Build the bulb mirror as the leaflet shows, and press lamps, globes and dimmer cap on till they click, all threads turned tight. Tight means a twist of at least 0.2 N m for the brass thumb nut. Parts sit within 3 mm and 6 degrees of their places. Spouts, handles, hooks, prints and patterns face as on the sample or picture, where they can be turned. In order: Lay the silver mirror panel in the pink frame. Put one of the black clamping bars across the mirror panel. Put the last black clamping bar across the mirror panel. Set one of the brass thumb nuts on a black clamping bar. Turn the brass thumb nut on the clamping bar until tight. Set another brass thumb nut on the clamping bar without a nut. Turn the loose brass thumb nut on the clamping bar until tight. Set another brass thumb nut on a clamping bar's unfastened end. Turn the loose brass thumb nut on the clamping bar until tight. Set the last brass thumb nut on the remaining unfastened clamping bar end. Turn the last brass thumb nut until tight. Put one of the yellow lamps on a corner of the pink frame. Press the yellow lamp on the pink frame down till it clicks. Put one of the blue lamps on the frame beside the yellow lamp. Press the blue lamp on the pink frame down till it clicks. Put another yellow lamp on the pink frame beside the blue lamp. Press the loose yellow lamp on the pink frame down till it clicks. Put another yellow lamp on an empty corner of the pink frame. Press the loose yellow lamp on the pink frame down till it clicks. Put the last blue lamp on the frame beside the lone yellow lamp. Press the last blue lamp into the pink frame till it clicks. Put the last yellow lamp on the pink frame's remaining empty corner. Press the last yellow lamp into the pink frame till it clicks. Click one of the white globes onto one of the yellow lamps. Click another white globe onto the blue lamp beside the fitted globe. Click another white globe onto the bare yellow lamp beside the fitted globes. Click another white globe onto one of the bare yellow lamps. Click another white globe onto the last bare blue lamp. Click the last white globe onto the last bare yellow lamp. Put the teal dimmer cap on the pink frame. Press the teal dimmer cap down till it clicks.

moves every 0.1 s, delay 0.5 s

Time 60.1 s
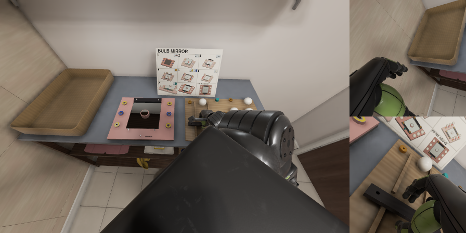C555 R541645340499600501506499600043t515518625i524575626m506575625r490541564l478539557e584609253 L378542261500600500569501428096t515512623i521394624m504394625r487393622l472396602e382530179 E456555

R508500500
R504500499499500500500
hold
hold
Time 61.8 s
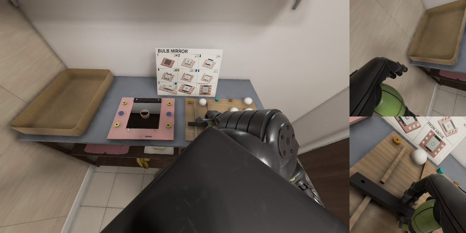C555 R549645340500600500505500600024t515526625i524564626m507567626r490540566l479539559e589604250 L378542261500600500569501428096t515512623i521394624m504394625r487393622l472396602e382530179 E456555

Rt501514495r500500497
Rt501509497i499491497m500495498r500500497l501501498
R500499501l501501498
Rr500500497l500500498
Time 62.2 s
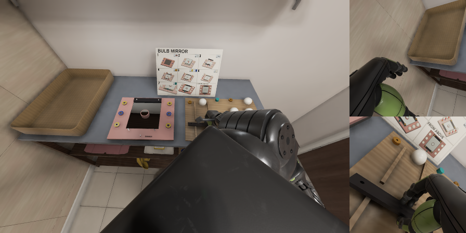C555 R549645340500600500505500600023t515526625i524562626m507565625r490540566l479539559e589604250 L378542261500600500569501428096t515512623i521394624m504394625r487393622l472396602e382530179 E456555

Rt501511497i498491497m500495499r500500497l500500498
Rl500500498
Rt501512496i498491497r500501497l500501498e509493504
Rt501513496i499490497m500494498e522482512
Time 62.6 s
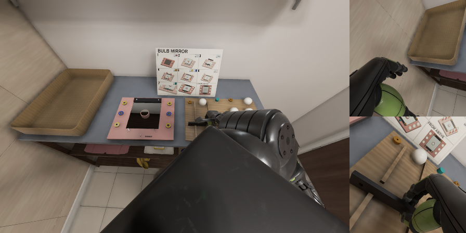C555 R549646339500600500505500600004t516539622i523557625m506558623r490540562l479539556e588604250 L378542261500600500569501428096t515512623i521394624m504394625r487393622l472396602e382530179 E456555

Re529475519
Rr500501499l500501499e530472523
R501500501e527471525
Re524470526
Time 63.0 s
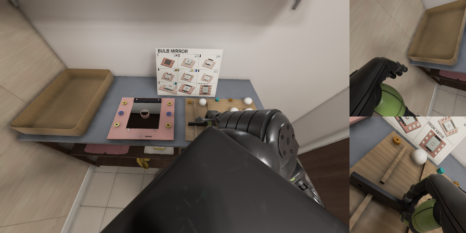C555 R549645340500600500505500600004t516538623i523556625m506557624r490540559l479540553e589604251 L378542261500600500569501428096t515512623i521394624m504394625r487393622l472396602e382530179 E456555

Rt501514495r500501499e521469528
R500499500e518470529
Re514472528
R500496500
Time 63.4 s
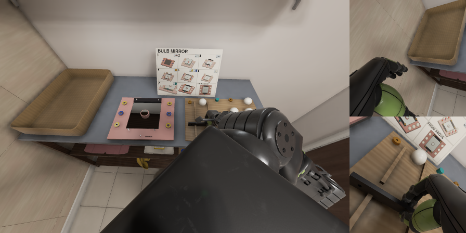C555 R549645340500600500505500600003t516537623i524555625m507556624r490541557l478541552e599594258 L378542261500600500569501428096t515512623i521394624m504394625r487393622l472396602e382530179 E456555

R500492500501500500500
R499490499502500500500
R499490497504500499500
R500493493509500499500
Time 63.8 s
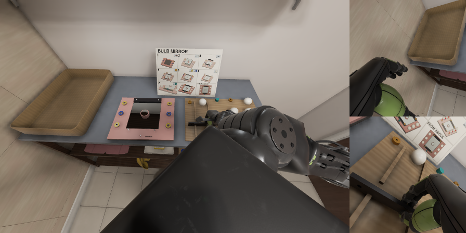C555 R549646340500600500505500600003t516537623i524555625m507556624r490542556l478541551e609581270 L378542261500600500569501428096t515512623i521394624m504394625r487393622l472396602e382530178 E456555

R500497489513501499500
R498499488515501499500
R498500488516501499500
R498500487517501499500
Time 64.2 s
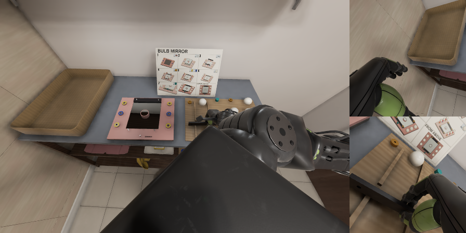C555 R549643339500600501505499600003t516537623i524555625m507556624r490542556l478541551e610577273 L378542261499600500569501428096t515512623i521394624m504394625r487393622l472396602e382530178 E456555

R498500488516501499500
R498501490513500499500
R499501493511500499500e483503473
R500500497
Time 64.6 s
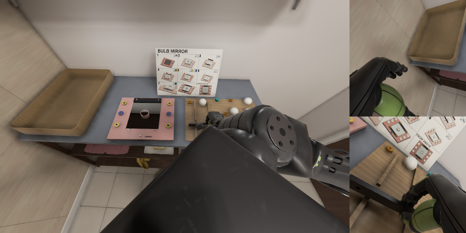C555 R549641336502598518506482598003t516537623i524555625m507556624r490542556l478541551e607581259 L378542261500600500569501428096t515512623i521394624m504394625r487393622l472396602e382530178 E456555

R500500500
hold
Rt503514495i497490496m499494497r499501500
hold
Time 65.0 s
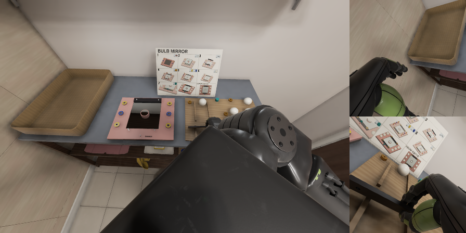C555 R548641333503591540507459591003t516537623i524555625m507556624r490542556l478541551e597586238 L378542261500600500569501428096t515512623i521394624m504394625r487393622l472396602e382530179 E456555

hold
hold
R500502500e503499504
R500504500e505499507
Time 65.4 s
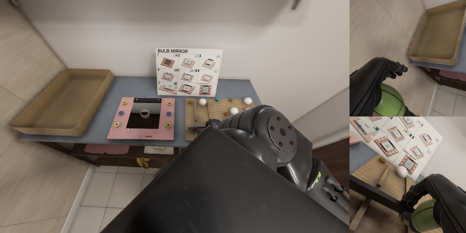C555 R548641332504589545507455589003t516537623i524555625m507556624r490542556l478541551e595586235 L378542261500600500569501428096t515512623i521394624m504394625r487393622l472396602e382530179 E456555

R500505501e505500508
R500504501e504500506
R500499500
Re498500497
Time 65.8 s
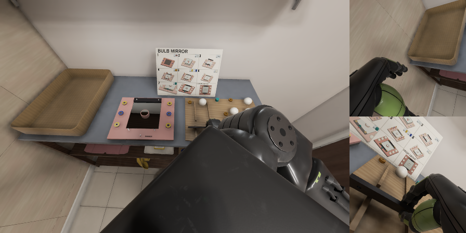C555 R548641332504589545507455589003t516537623i523555625m506556624r490543556l478541551e595586235 L378542261500600500569501428096t515512623i521394624m504394625r487393622l472396602e382530179 E456555

R500500501
hold
hold
hold
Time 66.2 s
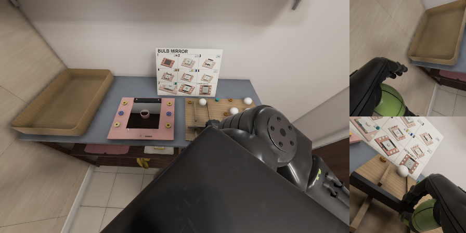C555 R548643332504589545507455589003t516537623i523555625m506556624r490543556l478541551e597586238 L378542261500600500569501428096t515512623i521394624m504394625r487393622l472396602e382530179 E456555

Rt501513495i499491496
Rt500506498i499496498m500498499
Rt500499500i500501500m500501500
Rt500497500i499503500m500503500
Rt500496500i500504500m500504500
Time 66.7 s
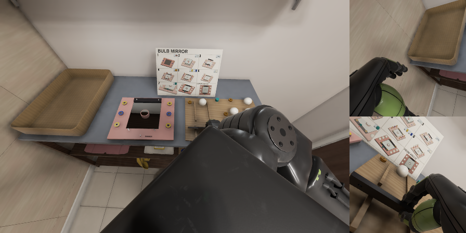C555 R548643332504589545507455589003t516537623i523555625m506556624r490543556l478541551e596586238 L378542261500600500569501428096t515512623i521394624m504394625r487393622l472396602e382530179 E456555

Rt500486501i501516500m500513501r500499502l500499502
Rt500481501i500520500m500518501r500498506l501498505
Rt499484501i500516500r500499504l500499504
Rt499492500r501497504
Rm500503500r500498504l500500502
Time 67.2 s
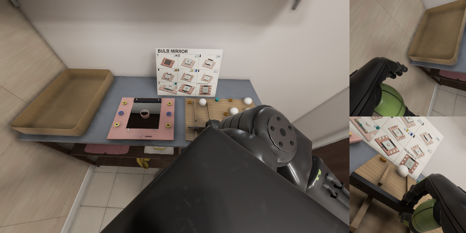C555 R548643332504589545507455589007t516535623i523557625m506558624r490543556l478541551e596586237 L378542261500600500569501428096t515512623i521394624m504394625r487393622l472396602e382530179 E456555

hold
Rr500500502
Rr500501502l501500502
hold
